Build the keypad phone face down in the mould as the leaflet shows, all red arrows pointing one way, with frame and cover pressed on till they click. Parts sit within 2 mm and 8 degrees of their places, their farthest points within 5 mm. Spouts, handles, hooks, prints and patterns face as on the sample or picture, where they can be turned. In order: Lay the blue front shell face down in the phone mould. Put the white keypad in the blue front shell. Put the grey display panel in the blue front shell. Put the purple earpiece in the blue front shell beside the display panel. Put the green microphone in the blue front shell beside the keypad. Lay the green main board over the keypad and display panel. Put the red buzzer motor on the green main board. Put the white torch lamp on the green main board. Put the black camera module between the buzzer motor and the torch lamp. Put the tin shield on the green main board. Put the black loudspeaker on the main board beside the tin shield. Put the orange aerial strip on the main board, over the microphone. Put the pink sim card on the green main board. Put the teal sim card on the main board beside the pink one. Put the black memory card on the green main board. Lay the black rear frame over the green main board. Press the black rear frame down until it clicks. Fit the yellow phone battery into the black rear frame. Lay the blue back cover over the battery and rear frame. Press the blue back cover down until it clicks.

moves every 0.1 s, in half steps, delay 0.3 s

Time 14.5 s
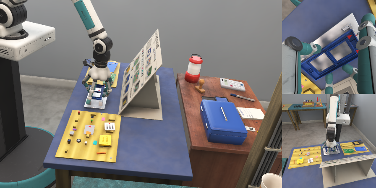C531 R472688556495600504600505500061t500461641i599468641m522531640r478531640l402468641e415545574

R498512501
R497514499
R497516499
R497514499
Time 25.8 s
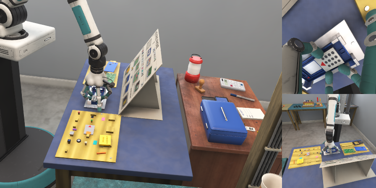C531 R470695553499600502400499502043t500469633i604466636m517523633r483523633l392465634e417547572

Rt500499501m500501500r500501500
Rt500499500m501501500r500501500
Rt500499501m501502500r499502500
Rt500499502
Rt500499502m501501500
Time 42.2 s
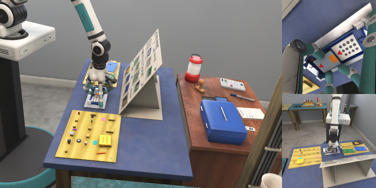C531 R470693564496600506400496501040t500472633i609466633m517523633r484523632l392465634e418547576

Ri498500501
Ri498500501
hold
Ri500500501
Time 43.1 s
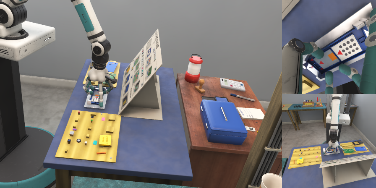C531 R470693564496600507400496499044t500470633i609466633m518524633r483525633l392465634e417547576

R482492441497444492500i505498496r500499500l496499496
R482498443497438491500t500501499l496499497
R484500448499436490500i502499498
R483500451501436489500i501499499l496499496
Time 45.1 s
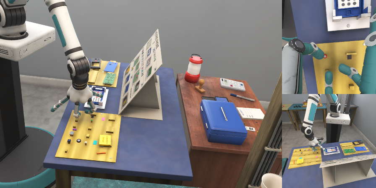C531 R457691516498597523560520423043t500471632i613463629m518524632r482524633l388464630e409553548

R486508446506442500500
R486514448504450501500
R488520460504462501500
R491526474503478501500
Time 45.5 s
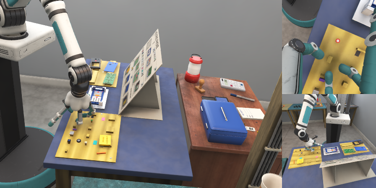C531 R454692505487596526588523459043t500471632i613463629m518524632r482524633l388464630e411561541

R494522487500490500500
R495518498
R495514504r494505506
R494514506r492506508
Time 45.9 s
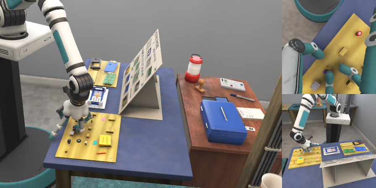C531 R453696499482595525594524477040t500471632i613463629m518524632r487521628l388464630e413566537

R494514506r490507510
Rr489509511
Rr487510512
Rr486511513
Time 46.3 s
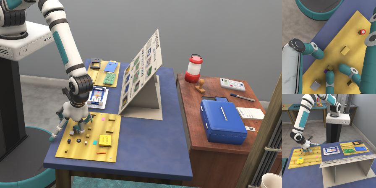C531 R453697498483596524595523478038t500471632i613463629m518524632r489519626l388464630e413567537

Rr484512514
R498514507r483514515
R504514511r481515515
R509514514r481517514
R513516513r483519513
R515516512r483521513
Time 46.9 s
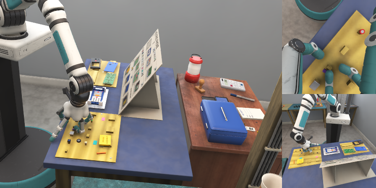C531 R453696498483596524595523478038t500471632i613463629m518524632r486518629l388464630e413567537

R517516511r484523513
R517516513r486525513
R515516514r488525510
R519516512r491528510
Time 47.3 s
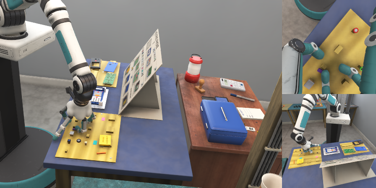C531 R457696500482596523595523477040t500471632i613463629m518524632r479515630l388464630e415567538

R517516513r493529510
R513516513r494530510
Rr496530509
R503514508r497530509
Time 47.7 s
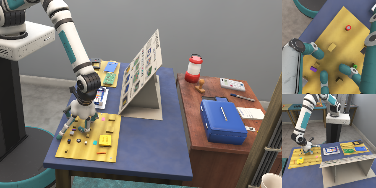C531 R460696501483596523595523477043t500471632i613463629m518524632r474516632l388464630e417568539

R503510508r497530509
R504504505r497528508
R506498500r498526508
R506498498r498523507
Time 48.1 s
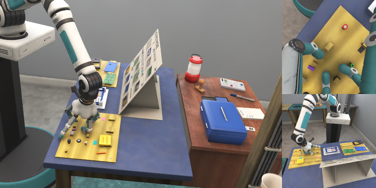C531 R461696502483596523595523477045t500471632i613463629m518524632r478524633l388464630e417568539

R502500499r498518505
Rr499515504
Rr499513503
Rr500511502
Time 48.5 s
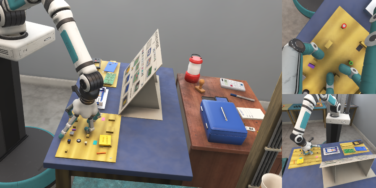C531 R461694501482595524594524477048t500471632i613463629m518524632r480532637l388464630e417568539

Rr501509502
Rr501507501
R504504505r502505501
Rr502504501
Rr502503501
Rr502501500
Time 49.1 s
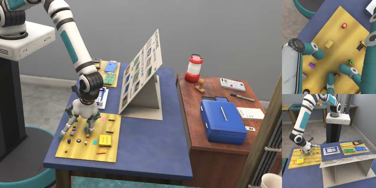C531 R462694501482595524594524477048t500471632i613463629m518524632r481532636l388464630e417569539

Rr502500500
Rr502499499
Rr502498499
R495496504498506501500r503498498
R490490501496514501500r503497498
R483490500492528501500r502497498
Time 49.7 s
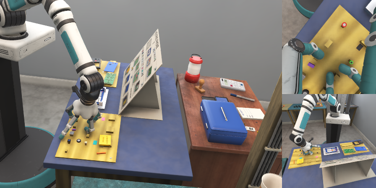C531 R462695501482595525594524478046t500471632i613463629m518524632r481529635l388464630e417569539

R478494497488540502500r499497499
R477496495487548505500r499497499
R477498495487552506500
R479500495486554507500
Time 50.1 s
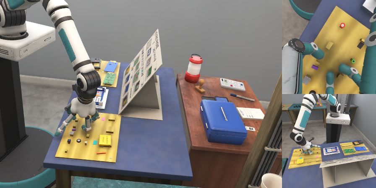C531 R460694500484596523590523463044t500471632i613463629m518524632r484526633l388464630e415567539

R480500496486554507500
R480500496486552509500
R477502495489550510500
R479504495491544511500
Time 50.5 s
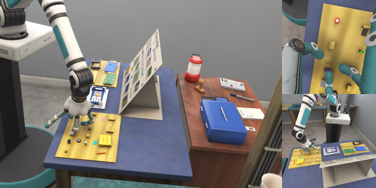C531 R455694499488598518563521426043t500471632i613463629m518524632r483524632l388464630e411561540

R482506496492538509500
R484512497494528506500
R487516498496518506500
R492514501m500501501
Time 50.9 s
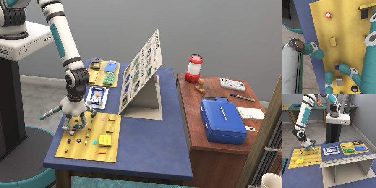C531 R451695498486598515537519409043t500471632i613463629m518524632r483524632l388464630e410561540

R496512501501502502500
R497512503m502504504
R495514504m502505505
Rm503507507
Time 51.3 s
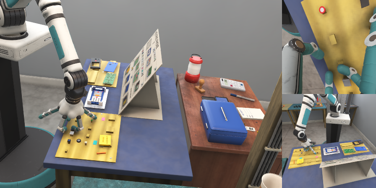C531 R449697497486598514525517405040t500471632i613463629m516520629r483524632l388464630e411562539

Rm504508508
Rm504509509
Rm505510509
Rm506511510
R500514506m506512510
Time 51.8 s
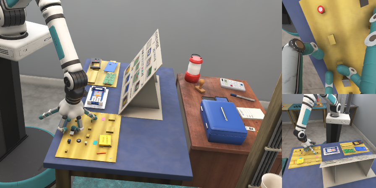C531 R449697497486598513525516405040t500471632i613463629m515520628r483524632l388464630e411562539

R508514510m507513511
R512514511m508514511
R515512512m512514512
R515514514m513515512
R515514514m514516512
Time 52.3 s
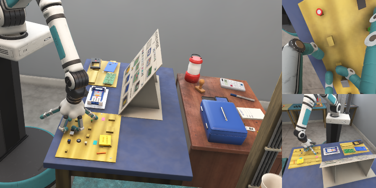C531 R451697498486598513525516404039t500471632i613463629m511521629r483524632l388464630e411562540

R517514513m518515512
R517516513m520515512
R513516513m518516511
R511516513m519516511
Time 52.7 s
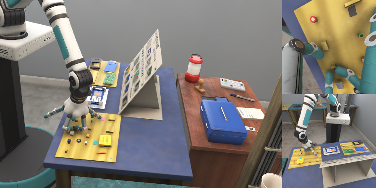C531 R455697499486598513525516404040t500471632i613463629m511523630r483524632l388464630e413563541

R506518511m519516511
Rm516511508
R502512506m517511509
R502506506
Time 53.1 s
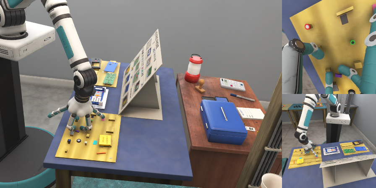C531 R458697500486598513525516404043t500471632i613463629m515526633r483524632l388464630e414563542

R502498506m517510508
R499492504m517510507
R499494504503498501500m513508505
hold
